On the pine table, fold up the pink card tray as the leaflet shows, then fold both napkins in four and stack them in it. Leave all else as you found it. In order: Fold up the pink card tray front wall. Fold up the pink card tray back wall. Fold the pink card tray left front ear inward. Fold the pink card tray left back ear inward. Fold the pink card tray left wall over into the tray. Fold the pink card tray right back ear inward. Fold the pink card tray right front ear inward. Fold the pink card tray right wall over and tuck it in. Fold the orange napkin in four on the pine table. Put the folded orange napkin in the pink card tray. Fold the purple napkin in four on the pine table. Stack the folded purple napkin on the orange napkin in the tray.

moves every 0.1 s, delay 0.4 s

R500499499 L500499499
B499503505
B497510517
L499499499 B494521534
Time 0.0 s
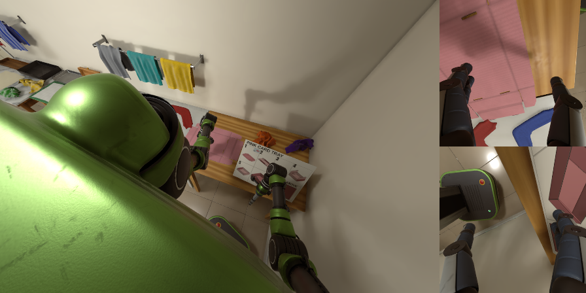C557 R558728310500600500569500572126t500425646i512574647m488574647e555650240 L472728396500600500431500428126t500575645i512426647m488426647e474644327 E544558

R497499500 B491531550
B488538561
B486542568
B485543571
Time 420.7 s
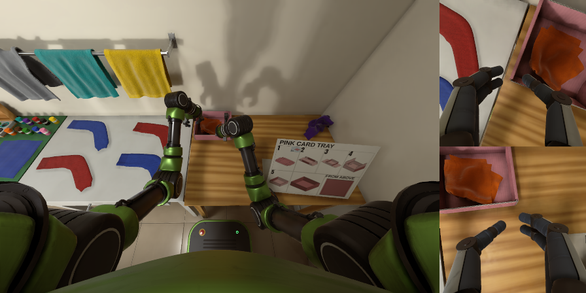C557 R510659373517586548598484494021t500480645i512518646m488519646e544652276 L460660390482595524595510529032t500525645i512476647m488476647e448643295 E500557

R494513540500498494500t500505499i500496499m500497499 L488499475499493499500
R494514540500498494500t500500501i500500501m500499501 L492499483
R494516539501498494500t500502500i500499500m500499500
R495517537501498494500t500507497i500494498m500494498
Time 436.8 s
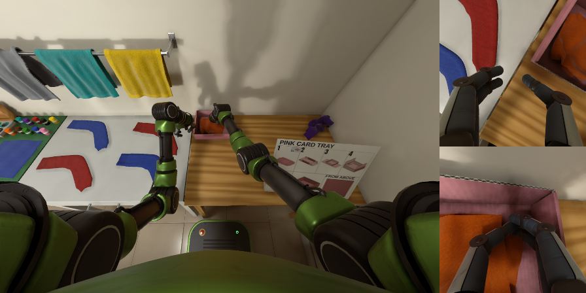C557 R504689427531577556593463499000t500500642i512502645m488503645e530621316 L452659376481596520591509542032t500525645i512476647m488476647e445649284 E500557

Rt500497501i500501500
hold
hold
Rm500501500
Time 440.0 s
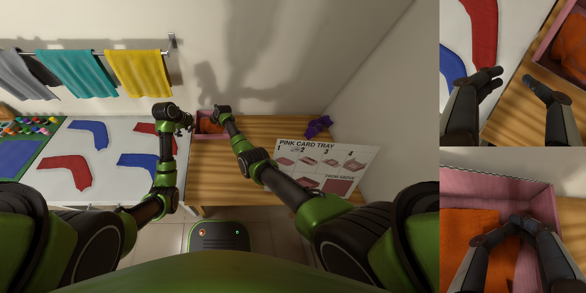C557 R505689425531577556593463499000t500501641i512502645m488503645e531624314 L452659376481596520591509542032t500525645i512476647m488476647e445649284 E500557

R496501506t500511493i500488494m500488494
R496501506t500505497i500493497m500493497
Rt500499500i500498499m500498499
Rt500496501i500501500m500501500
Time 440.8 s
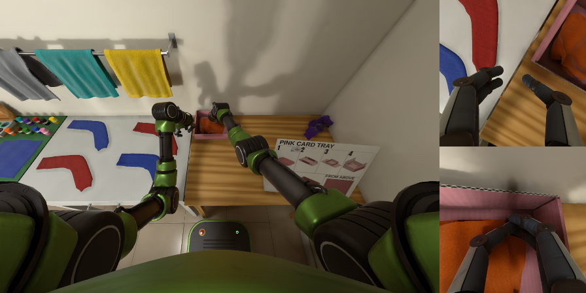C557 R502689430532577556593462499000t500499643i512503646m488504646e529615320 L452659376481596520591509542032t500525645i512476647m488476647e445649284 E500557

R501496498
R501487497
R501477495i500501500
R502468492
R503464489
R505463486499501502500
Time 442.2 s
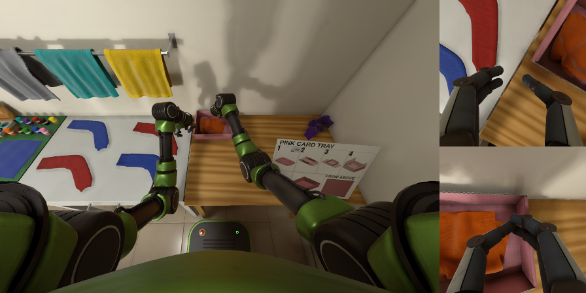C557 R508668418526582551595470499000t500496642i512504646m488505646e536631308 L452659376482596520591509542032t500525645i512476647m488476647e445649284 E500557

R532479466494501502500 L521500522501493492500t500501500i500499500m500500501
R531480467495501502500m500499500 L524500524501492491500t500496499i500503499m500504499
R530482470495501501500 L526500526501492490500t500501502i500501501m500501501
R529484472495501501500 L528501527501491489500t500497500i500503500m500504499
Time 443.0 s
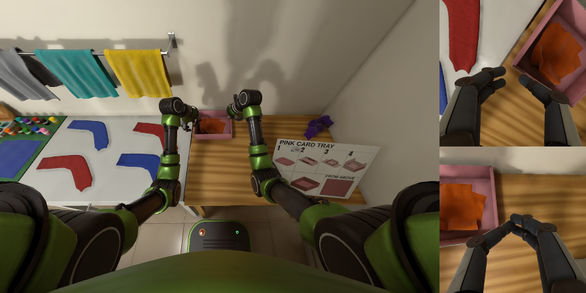C557 R527654397520589541598478500000t500496643i512504646m488504646e546641298 L463659388493598519585496553021t500519645i512481646m488482646e447645291 E500557

L538506530503493490500t500496499i500504499m500503499
L540508531503493491500t500503502i500500501m500499501
L541510530503493491500i500498501
R500499499 L541512529503493491500t500497499i500502499m500503499
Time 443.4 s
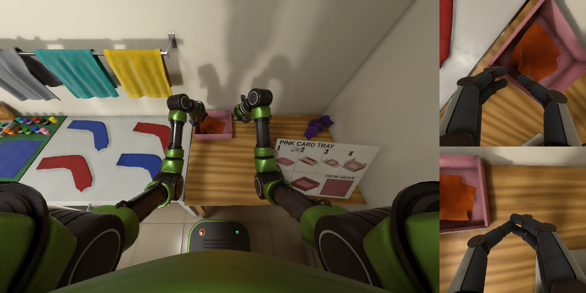C557 R534652391519591538598479500000t500496643i512504646m488504646e549642296 L474661397503598519578486561012t500514643i512484645m488486645e450642296 E500557

L539514526503493491500t500499501i500501501m500501501
L536516523503494492500t500497499i500502500m500502500
L533518520503494493500t500493498i500506499m500505499
Rm500499500 L528519516502495494500t500501500i500501500m500499500
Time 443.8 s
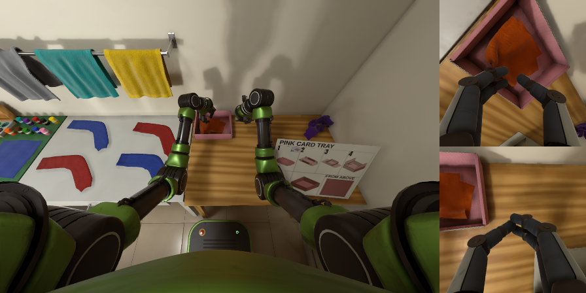C557 R534652390519591538598479500000t500496643i512504646m488505646e549643296 L487664407511597522571477567014t500516645i512483646m488485646e454638301 E500557

L525522513502496495500t500497499i500503499m500503499
L521525511t500501502i500500501m500500501
L518529508501499497500t500499502i500503501m500502501
L515530507t500499502m500502501
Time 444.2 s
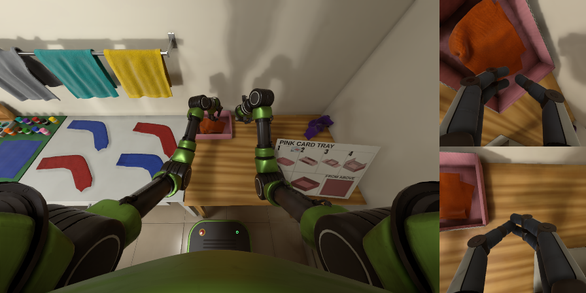C557 R534652390519591538598479500000t500496643i512504646m488505646e549642296 L498669415517595525564470571005t500510643i512488645m488489645e458635304 E500557

L512530505501499498500t500496501i500504501m500504501
L510529503t500495500i500505500m500504500
L507524502t500495500i500505500m500505500
L504516500t500497499i500503499m500503499
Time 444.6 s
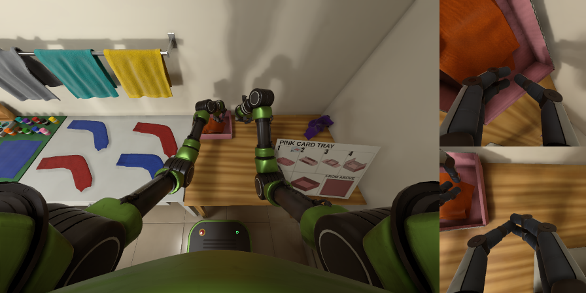C557 R534652390519591538598479500000t500496643i512504646m488504646e549642296 L504678418520594526562467571005t500511646i512489646m488489646e460633307 E500557

L502510499t500491496i500507497m500507497
L501507498t500484491i500512494m500513494
Rm500498499 L500506499t500480488i500515492m500516492
L500506499t500488494i500510496m500510496
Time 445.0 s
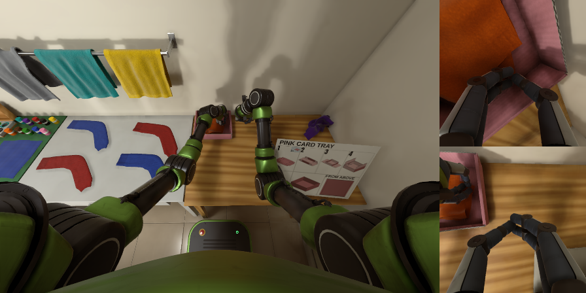C557 R534652390519591538598479500000t500496643i512504646m488504646e549642296 L507686419520594527561466572000t500506646i512494647m488494647e462631308 E500557

Lt500495498i500504499m500504499
Lt500501501i500500501m500500501
Lt500497499i500502499m500503499
Lt500489495i500509496m500509496
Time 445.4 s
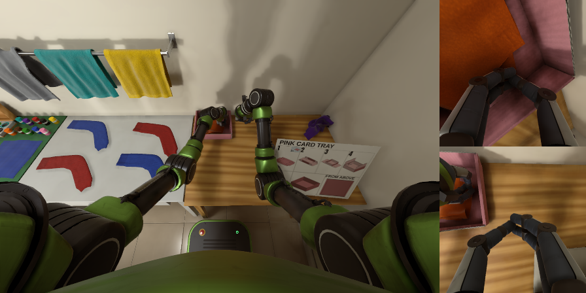C557 R534652390519591538598479500000t500496643i512504646m488504646e549642296 L507689419521594527561466572000t500501643i512497645m488497645e462631308 E500557

L499500498t500482489i500515492m500515492
hold
Ri500498500 Li500514493
L500499499
R499499499 Lt500485491
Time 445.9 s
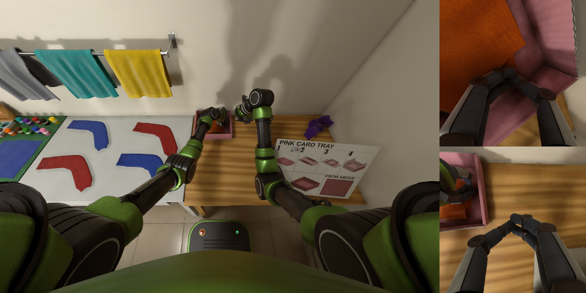C557 R534652390519591538598479500000t500496643i512504646m488504646e549642296 L507690419520594527561466572000t500501644i512497646m488497646e462631309 E500557

hold
Rt500501500
hold
hold
Ri500499499
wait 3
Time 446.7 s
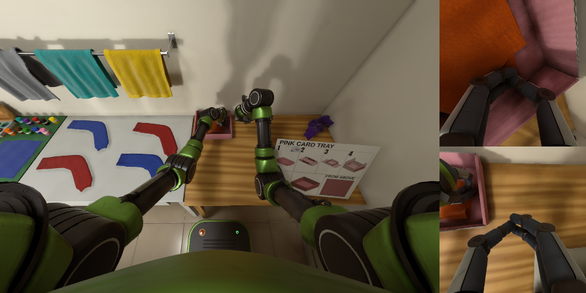C557 R534652390519591538598479500000t500497644i512504646m488504646e549642296 L507690419521594527561466572000t500500643i512497645m488498645e462631309 E500557

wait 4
L499500499
L499500501
L498500503
L498499505
L497499506
L497499507
L497499506
L497499506
L497499506
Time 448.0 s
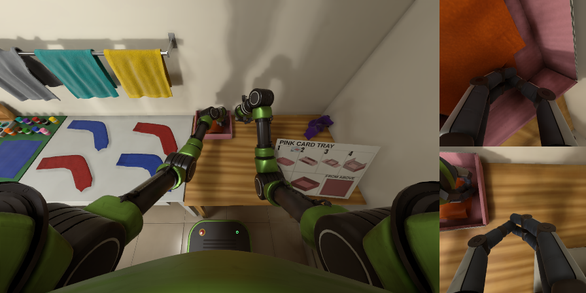C557 R534651390519591538598479500000t500497644i512504646m488504646e549642296 L507690421521594527561466572000t500500643i512497645m488498645e462630310 E500557

L497499506
L497499506
L497499506
Rt500499500 L497499506
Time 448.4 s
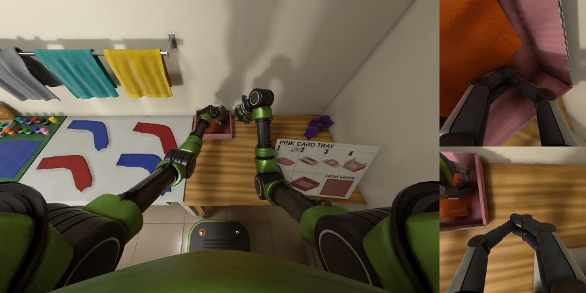C557 R534651390519591538598479500000t500497644i512504646m488504646e549642296 L506690423521594527561466572000t500500643i512497645m488498645e462626313 E500557

Rt500499500 L497499506
Rt500499500 L497499506
Rt500501500
hold
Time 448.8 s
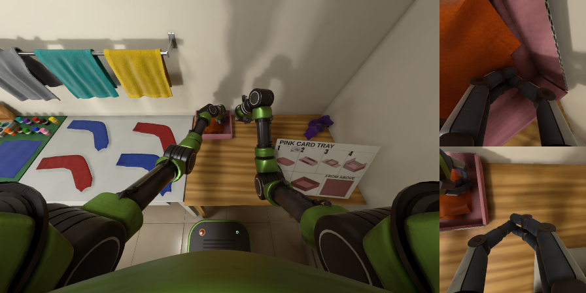C557 R534651390519591538598479500000t500497644i512504646m488504646e549642296 L505690426521594527561466572000t500500643i512498645m488498645e462623316 E500557

hold
hold
Rm500499500
hold
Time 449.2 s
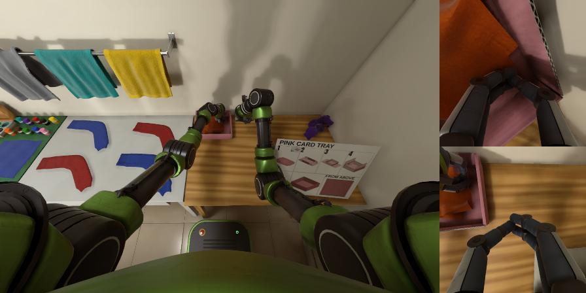C557 R534652390519591538598479500000t500496643i512504646m488504646e549642296 L505690428521594527561466572000t500500643i512498645m488498645e462620318 E500557

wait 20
Rt500499500
Rt500499500
Rt500499500
Rt500501500
Rt500501500
hold
hold
hold
L499495498
L499492497
L498489497
L497486496
L495482495
L492479493
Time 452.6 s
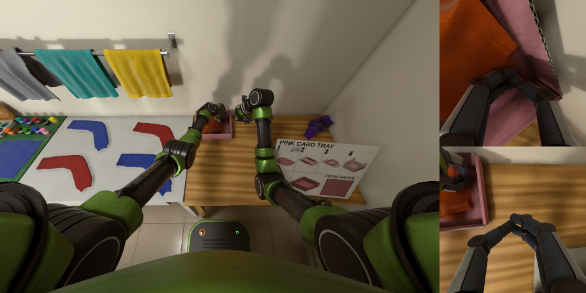C557 R534652390519591538598479500000t500496644i512504646m488504646e549642296 L504689428520594527561466572000t500500643i512498645m488498645e462620318 E500557

L490477491t500488493i500511495m500511495
L489477492t500494497i500506498m500506498
L492483493t500501500i500501500m500501500
Lt500503501i500499500m500499500
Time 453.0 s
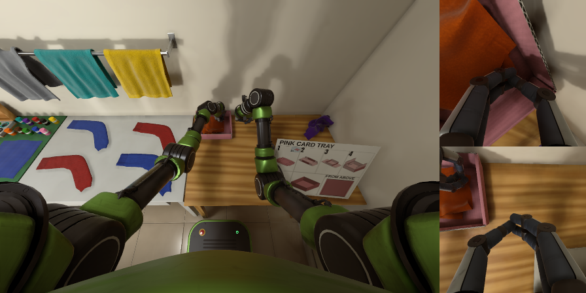C557 R534651390519591538598479500000t500496644i512504646m488504646e549642296 L503685426521594527561466572000t500500643i512497645m488498645e461624315 E500557

Li500499500m500499500
L499497499
hold
hold
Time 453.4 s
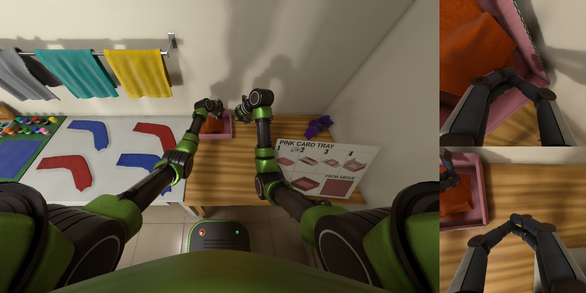C557 R534651390519591538598479500000t500496644i512504646m488504646e549642296 L501679425521594527561466572000t500503644i512496646m488497646e459628312 E500557

L494501502
L487503504t500501500
L482505507
L480506507m500499500
L479506508
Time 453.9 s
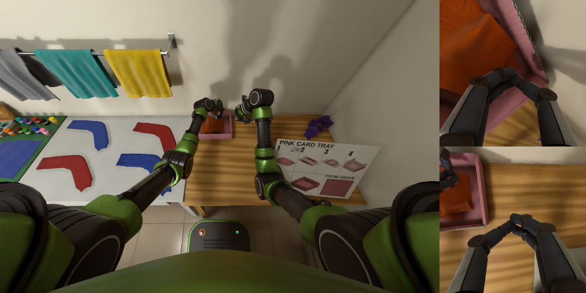C557 R534651390519591538598479500000t500496644i512504646m488504646e549642296 L500679425521594527561466572000t500503644i512496646m488496646e459628312 E500557

L480507507
Ri500498499 L485508505
L492510502
L496511500
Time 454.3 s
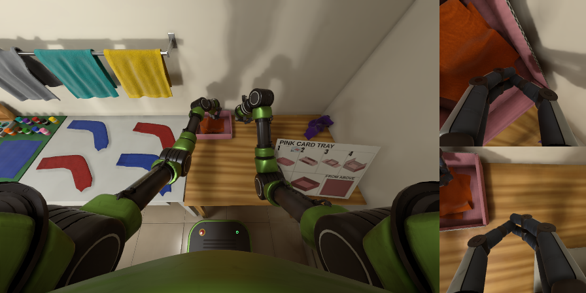C557 R534652390519591538598479500000t500496644i512504646m488504646e549642296 L494681427521594527561466572000t500503644i512496646m488496646e457626314 E500557

L499511498i500499500
L500510498
L500508498
L500506498
